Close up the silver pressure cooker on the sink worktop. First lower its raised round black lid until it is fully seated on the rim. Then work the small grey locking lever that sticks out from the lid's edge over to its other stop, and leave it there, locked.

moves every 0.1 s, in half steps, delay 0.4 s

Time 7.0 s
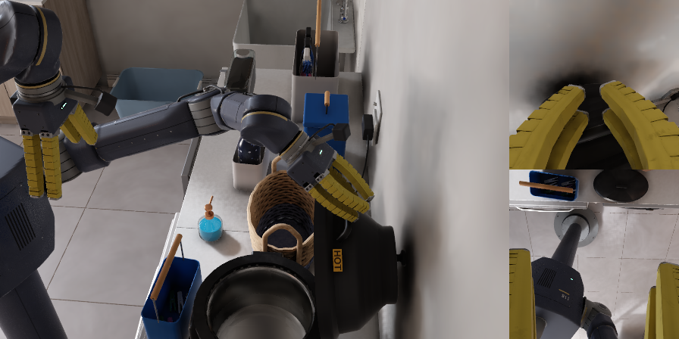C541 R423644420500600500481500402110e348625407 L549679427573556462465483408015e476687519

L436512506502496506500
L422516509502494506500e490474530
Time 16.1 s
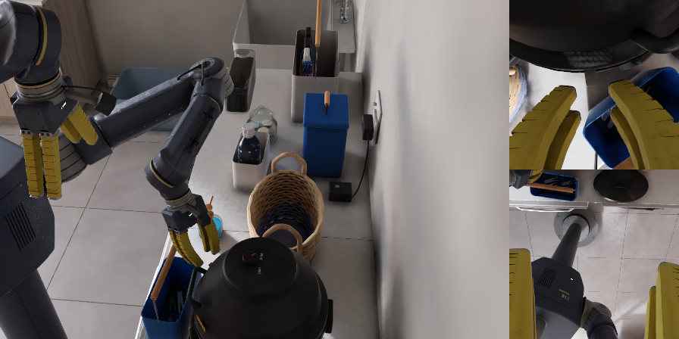C541 R423644420500600500481500402110e348625407 L468759466529591471430500429033e471696567

hold
L500502500
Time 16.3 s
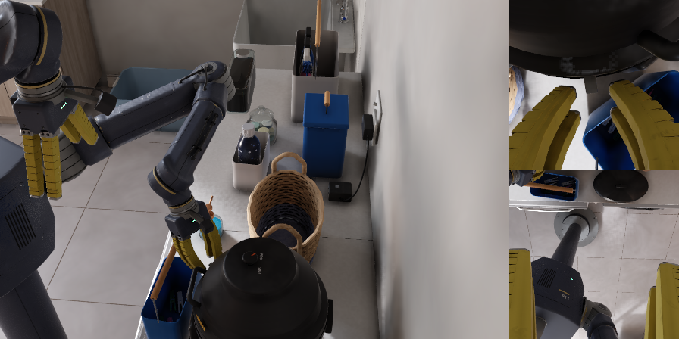C541 R423644420500600500481500402110e348625407 L469762465529591472430500429033e472698565

L500500500500500500476
hold
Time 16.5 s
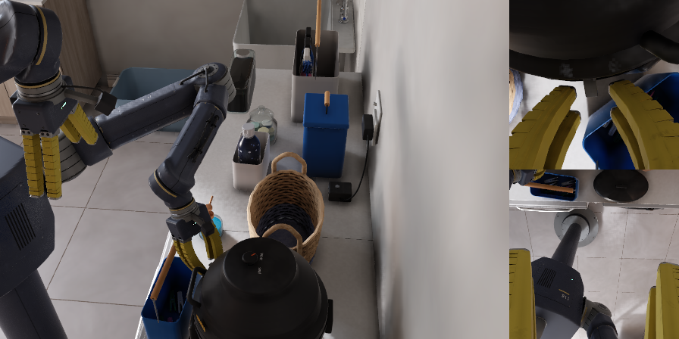C541 R423644420500600500481500402110e348625407 L469763465529591471430500429033e473699565

hold
hold
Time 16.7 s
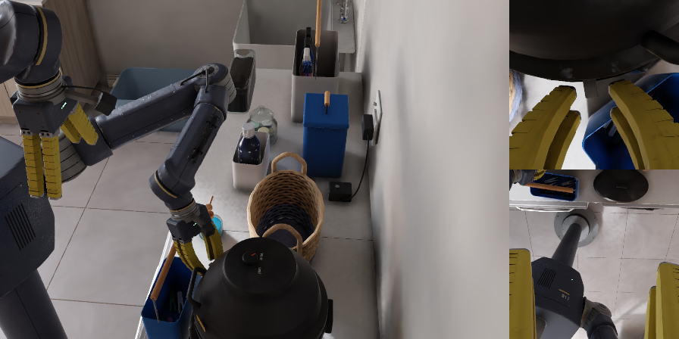C541 R423644420500600500481500402110e348625407 L469764465529591471430500429033e473699565

hold
hold
hold
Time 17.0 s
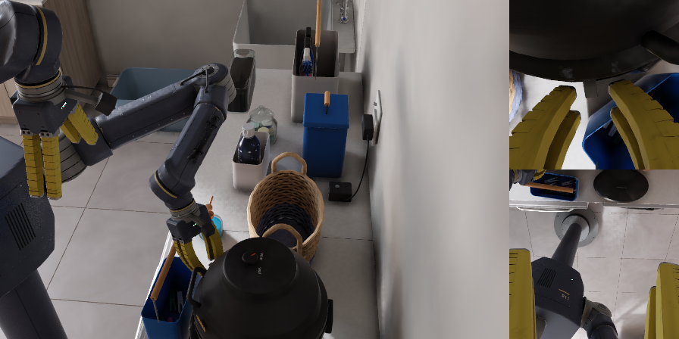C541 R423644420500600500481500402110e348625407 L469764465529591471430500429031e473699565

hold
L498500498500500500497
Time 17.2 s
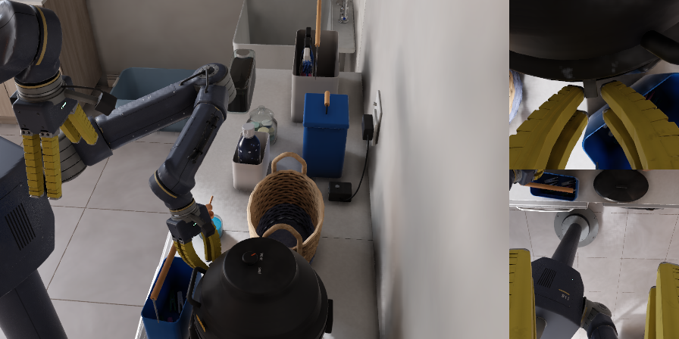C541 R423644420500600500481500402110e348625407 L469764465529591471430500429012e473699565

L498496498500500500497
L498494498
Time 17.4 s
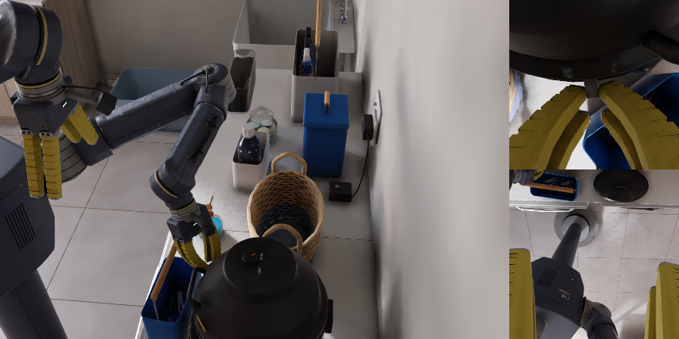C541 R423644420500600500481500402110e348625407 L469764465529591471430500429011e473699565

L500490498e496488500
L500486498500502500497
L500482498
L500482496
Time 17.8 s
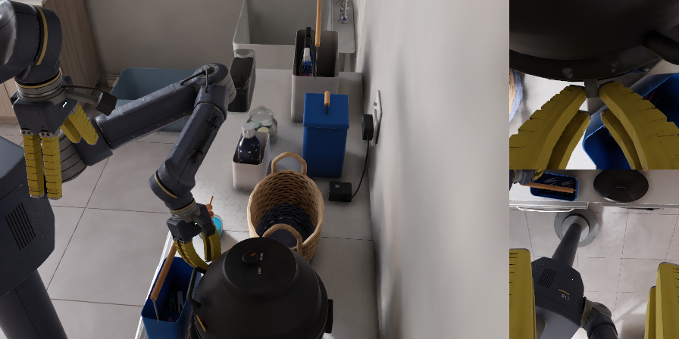C541 R423644420500600500481500402110e348625407 L469764465529591472430500428011e473699565

L500484496
L500488498
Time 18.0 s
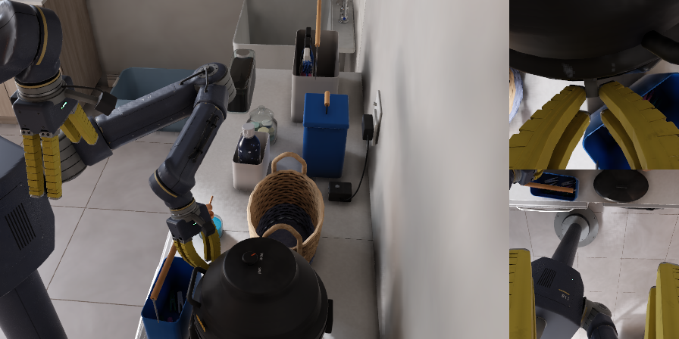C541 R423644420500600500481500402110e348625407 L469763465529592472430500428011e473698565

L500490498
L498492498
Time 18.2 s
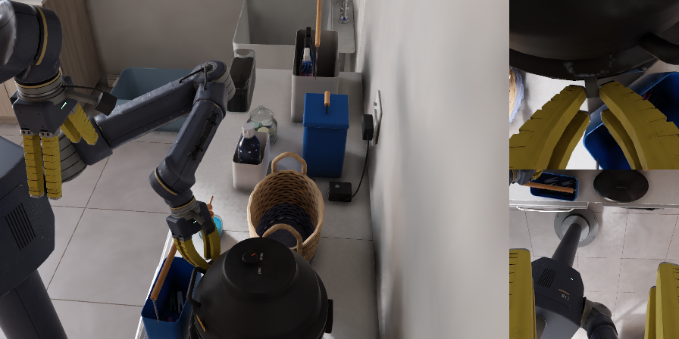C541 R423644420500600500481500402110e348625407 L469761465528592472430500429011e472697565

hold
hold
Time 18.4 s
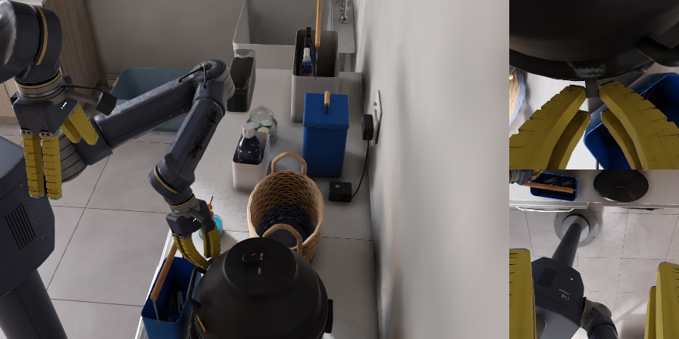C541 R423644420500600500481500402110e348625407 L469760465529592472430500429011e472696565

hold
L500500500500500500500
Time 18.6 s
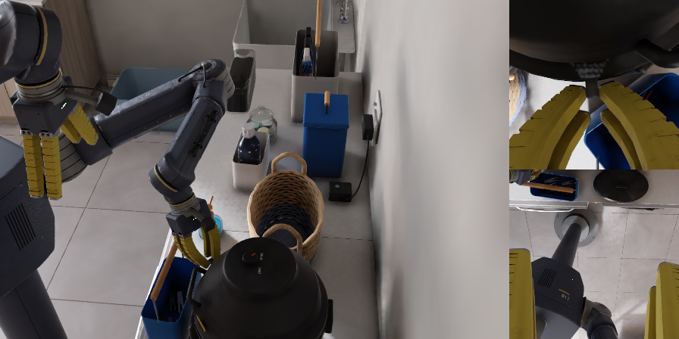C541 R423644420500600500481500402110e348625407 L469759465528592472430500429011e472696565

hold
hold
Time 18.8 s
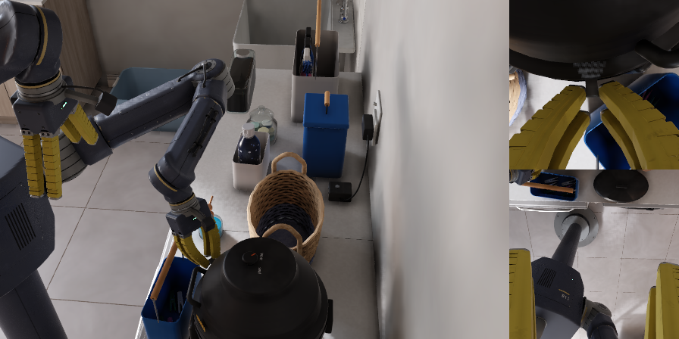C541 R423644420500600500481500402110e348625407 L469759465528592472430500429011e472696565

hold
L500498500500500500517
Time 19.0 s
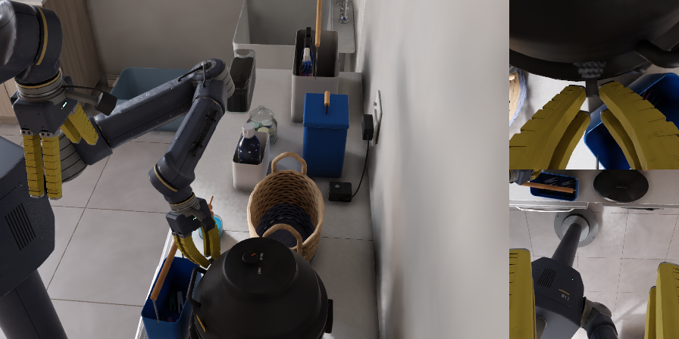C541 R423644420500600500481500402110e348625407 L469759465528592472430500429011e472696565

hold
hold
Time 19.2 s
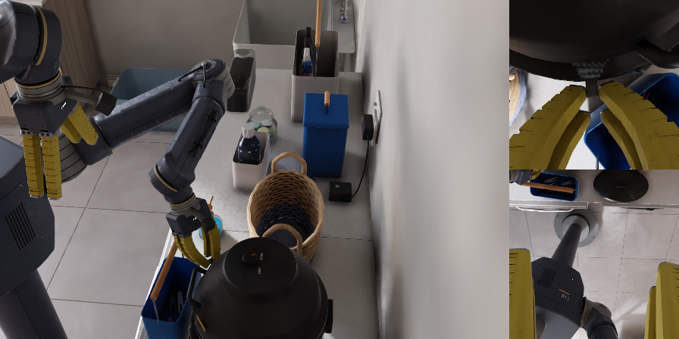C541 R423644420500600500481500402110e348625407 L469759465528592472430500429011e472696565

hold
hold
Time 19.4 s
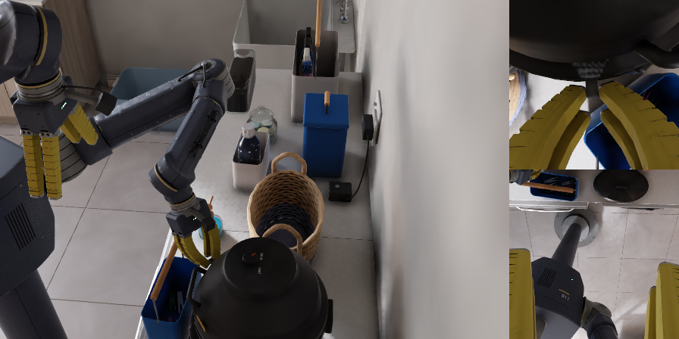C541 R423644420500600500481500402110e348625407 L469759465528592472430500429011e472696565

hold
L498498502500500500507
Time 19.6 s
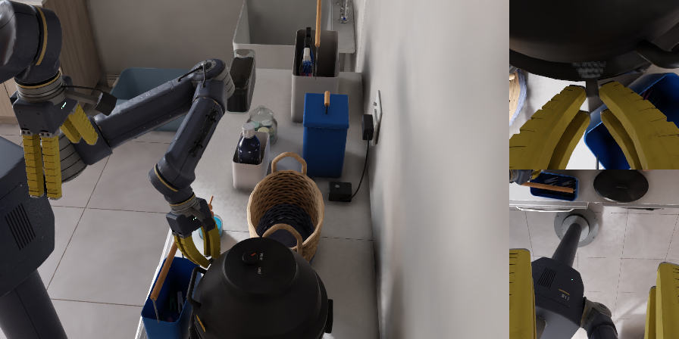C541 R423644420500600500481500402110e348625407 L469759465528592472430500429011e472696565

L494490504
L488476508498500498540
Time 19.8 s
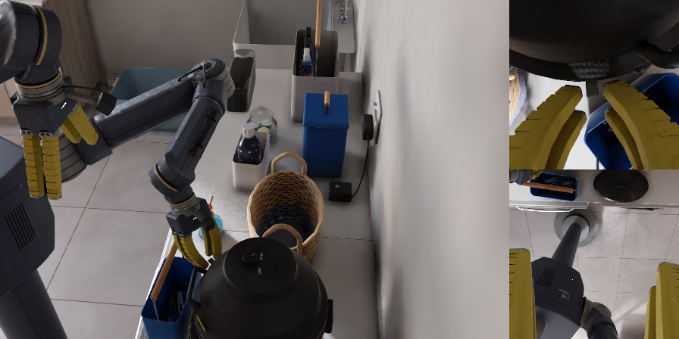C541 R423644420500600500481500402110e348625407 L469759465528592472430500429027e472696565

L482460514496500494540
L478444522494500492540
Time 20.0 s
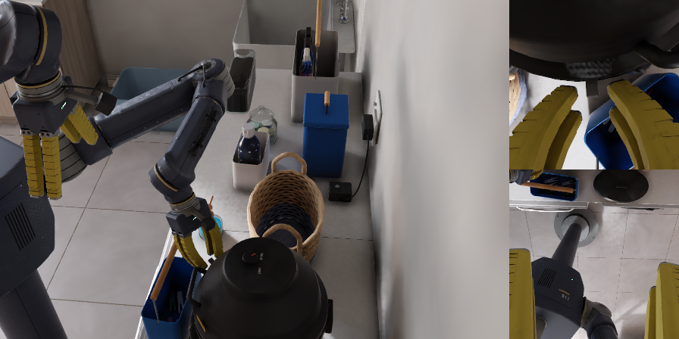C541 R423644420500600500481500402110e348625407 L469759465528592472430500429035e472696565

L474428526492500492540
L472418528490500492535
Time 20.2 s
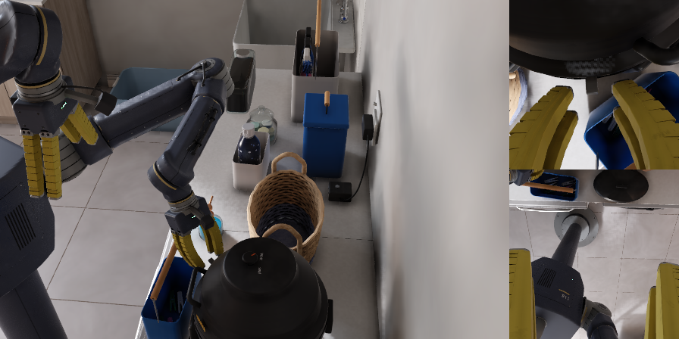C541 R423644420500600500481500402110e348625407 L469757465528592472430500429043e472696565

L470414528490500490500e466470542
L472420526492500490500
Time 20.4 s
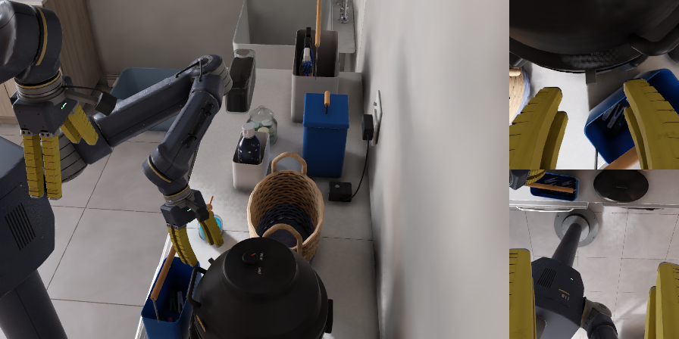C541 R423644420500600500481500402110e348625407 L467752467531590470430500429068e470694567

L478434518494500494500
L488456512
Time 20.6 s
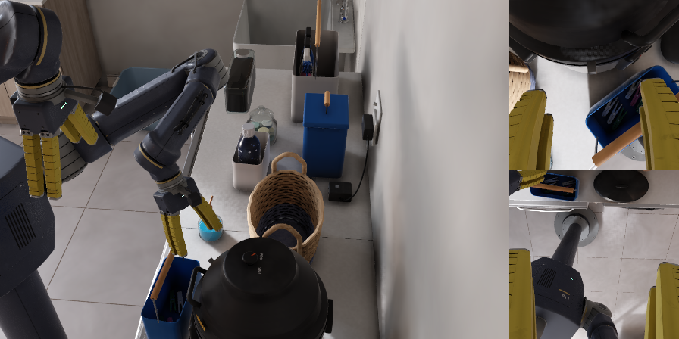C541 R423644420500600500481500402110e348625407 L464744470534588467430500429095e468692572

L496480506500500498500
L498496502
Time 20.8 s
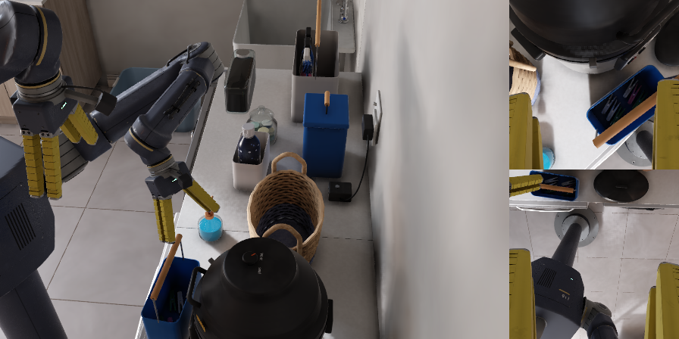C541 R423644420500600500481500402110e348625407 L461735473537585463430500429110e464689576

hold
hold
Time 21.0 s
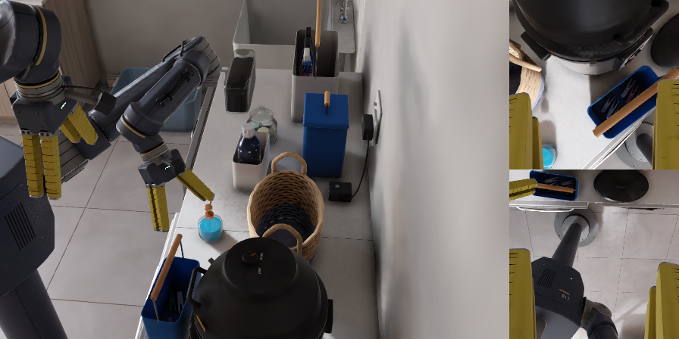C541 R423644420500600500481500402110e348625407 L459729475538584461430499429110e462687579

hold
hold
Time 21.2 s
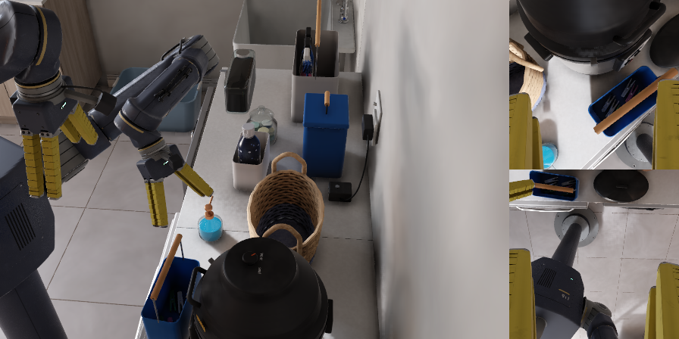C541 R423644420500600500481500402110e348625407 L458727475539584462430500429110e461686580

hold
hold
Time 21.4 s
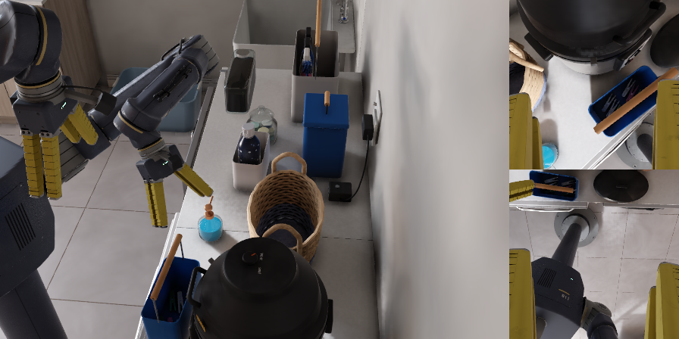C541 R423644420500600500481500402110e348625407 L458727475539584462430500429110e461686580

hold
hold
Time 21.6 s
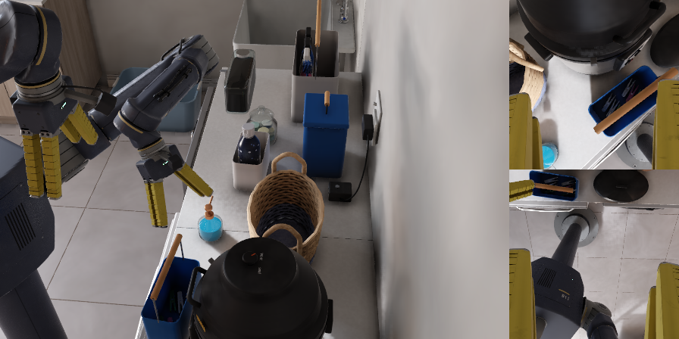C541 R423644420500600500481500402110e348625407 L458727475539584462430500429110e461686580

hold
hold
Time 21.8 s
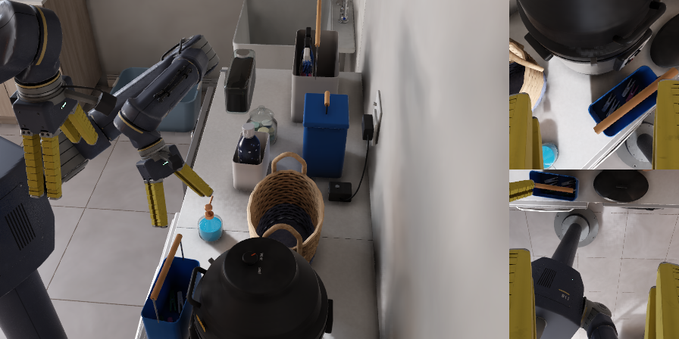C541 R423644420500600500481500402110e348625407 L458727475539584462430500429110e461686580

hold
hold
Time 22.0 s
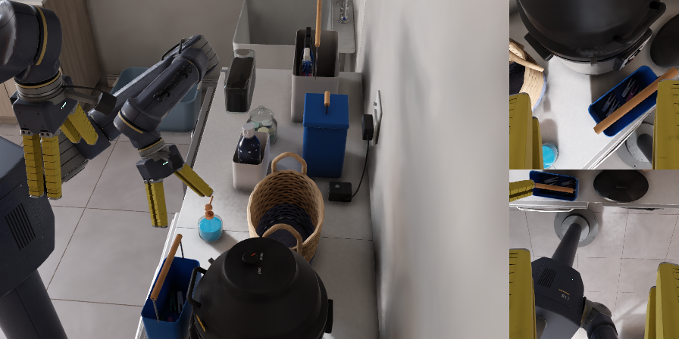C541 R423644420500600500481500402110e348625407 L458727475539584462430500429110e461686580

done
